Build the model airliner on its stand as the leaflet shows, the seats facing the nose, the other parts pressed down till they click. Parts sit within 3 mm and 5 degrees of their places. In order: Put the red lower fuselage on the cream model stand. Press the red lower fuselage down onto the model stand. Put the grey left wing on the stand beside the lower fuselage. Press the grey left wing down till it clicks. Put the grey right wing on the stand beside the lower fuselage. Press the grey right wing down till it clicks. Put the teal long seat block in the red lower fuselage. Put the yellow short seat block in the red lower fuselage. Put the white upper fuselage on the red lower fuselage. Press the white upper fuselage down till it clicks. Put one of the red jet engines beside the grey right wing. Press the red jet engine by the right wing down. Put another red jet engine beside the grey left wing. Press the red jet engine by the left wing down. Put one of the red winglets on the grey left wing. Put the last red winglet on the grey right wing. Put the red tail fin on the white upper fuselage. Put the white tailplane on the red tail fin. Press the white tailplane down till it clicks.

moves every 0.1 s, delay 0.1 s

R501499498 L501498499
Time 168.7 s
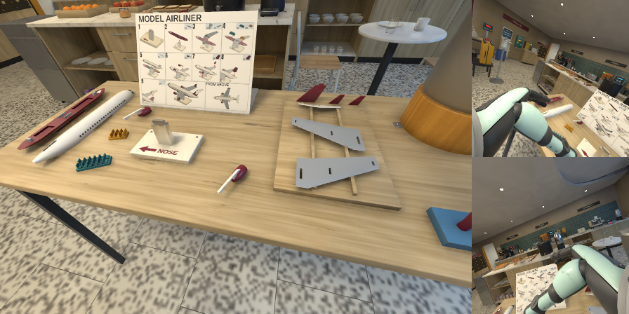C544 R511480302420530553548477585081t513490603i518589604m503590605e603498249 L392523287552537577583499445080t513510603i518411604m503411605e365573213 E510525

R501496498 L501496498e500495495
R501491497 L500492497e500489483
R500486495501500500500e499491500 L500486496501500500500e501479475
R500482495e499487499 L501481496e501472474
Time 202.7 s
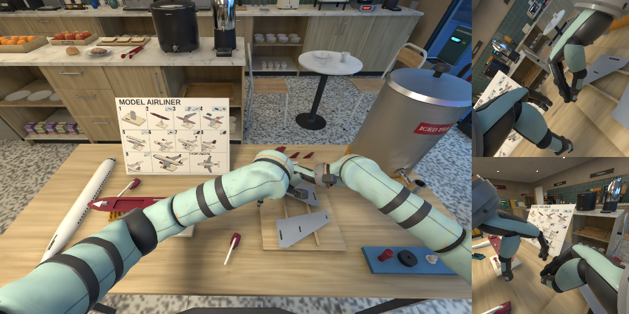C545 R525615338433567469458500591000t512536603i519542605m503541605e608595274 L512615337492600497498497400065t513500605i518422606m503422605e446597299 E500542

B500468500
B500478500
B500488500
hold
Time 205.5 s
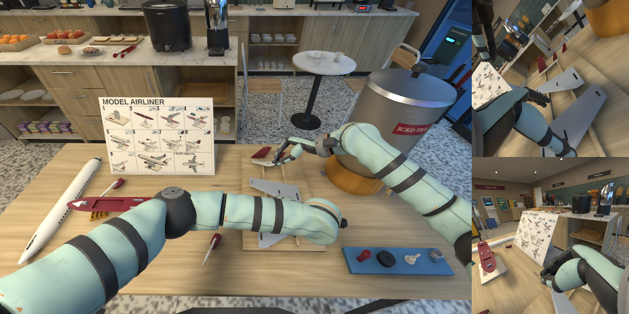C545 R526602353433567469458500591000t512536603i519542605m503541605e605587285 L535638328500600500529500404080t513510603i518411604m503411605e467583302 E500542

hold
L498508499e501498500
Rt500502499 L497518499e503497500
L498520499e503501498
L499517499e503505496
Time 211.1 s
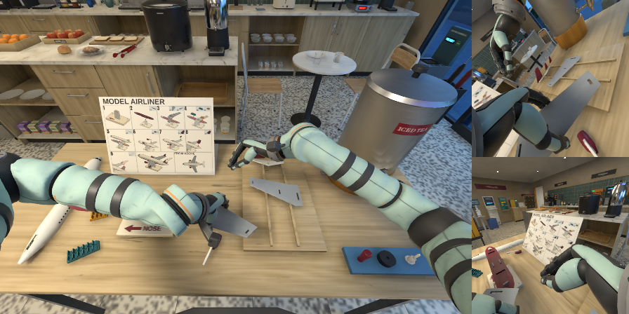C545 R492601347433567468458500591000t512535604i518542605m503541605e590589297 L482623321502600498453499412056t512495604i518425605m503426605e397561303 E500542

R451502489 L452494492499519500500
R451503489 L452496492499519500500
R452504489 L452497493499519500500
R452505490 L453498493498519500500
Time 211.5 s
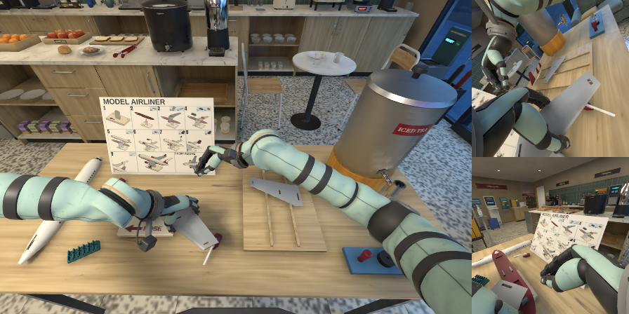C545 R470603343433567468457500590000t512536604i519542605m503541605e573592302 L461622317501600496429498429056t512495604i518425605m503426605e378549285 E500542

R453506490 L456499494498518500500t503485499m500504499
R455507490 L459500496499517500500
R457509491 L465504496500516500500
R459510490 L472507496500515500500
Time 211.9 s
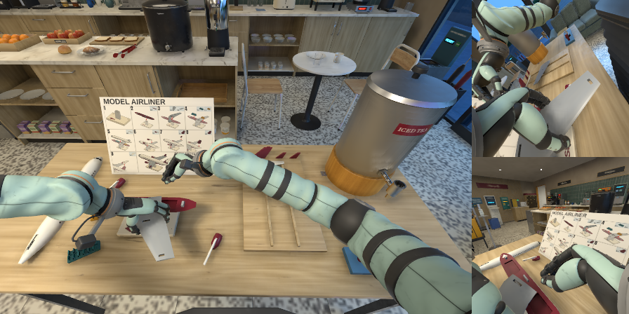C545 R446606338433567468457501590000t512536604i519542605m503541605e550594302 L439622315500600494411498454056t514495604i518425605m503427605e370537270 E500542

R465510491 L481509497499512500500
R472512493 L491509498500509500500t500485500m500503500
R482511494e482499496 L497505499500505501500
R490509496e491495501
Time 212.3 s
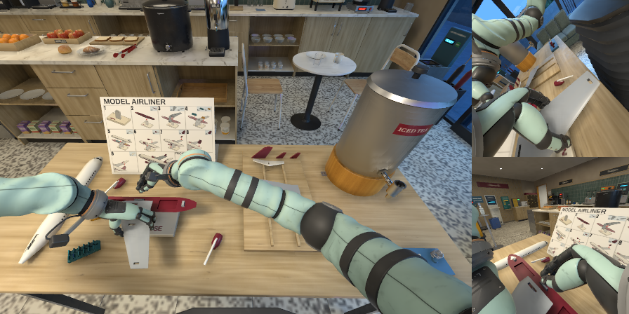C545 R432611335433567468457500590000t512536604i519542605m503541605e540594300 L432627314500600494405498469056t514495604i518425605m503427605e370539268 E500542

R496505498e496495502
R500501498500501500500e498498500
hold
R501498499
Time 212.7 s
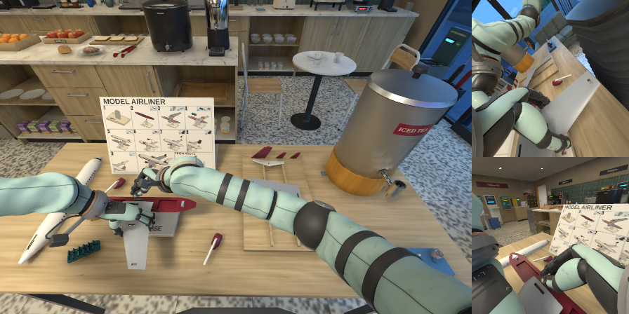C545 R429614334433567469458500591000t512536604i519542605m503541605e538592300 L432627314499600494405497470056t513495605i518425605m503427605e370540268 E500542

hold
hold
R502498499 L502498499
R503498499 L504498499
R503498499
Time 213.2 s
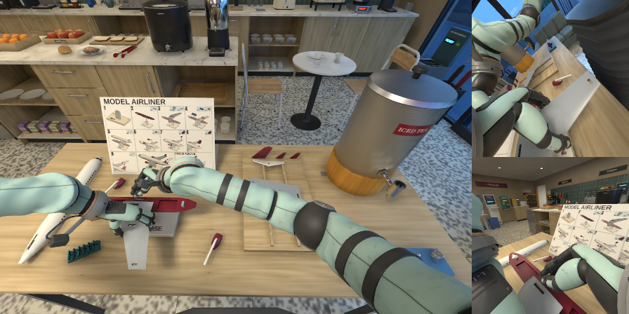C545 R429614334433567469458500591000t512536604i519542605m503541605e538592301 L432627314499600494405497470056t513495605i518425605m503427605e370540269 E500542

hold
hold
Rt501503499 L501499499
R500500498 L501501499499500500500
R499502498e499496503 L501503499
